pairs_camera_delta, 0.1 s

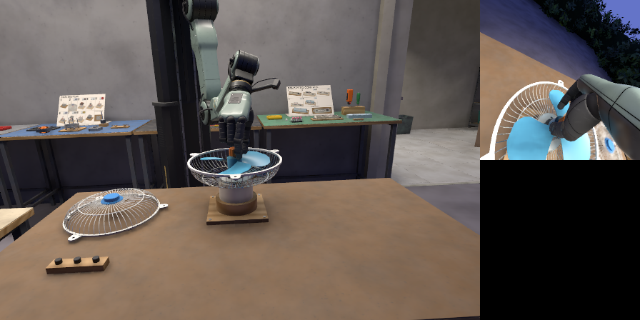R 4 -26 784, 3 96 29, -29 29 -91, 20, tips 19 29 149, 20 83 150, 8 52 89, -14 49 80. Base. Camera 390, -4 -96 -29

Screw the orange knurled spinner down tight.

position x=-4 y=-8 z=+28 rotation rx=+0.0 ry=-1.0 rz=-0.3 grip=-3 thumb thumb_x=+1 thumb_y=+2 thumb_z=+0 index index_x=+0 index_y=+0 index_z=+0 middle middle_x=+0 middle_y=+0 middle_z=+0 ring ring_x=+0 ring_y=+0 ring_z=+0 | base forward=+0 left=+0 turn_left=+0.0
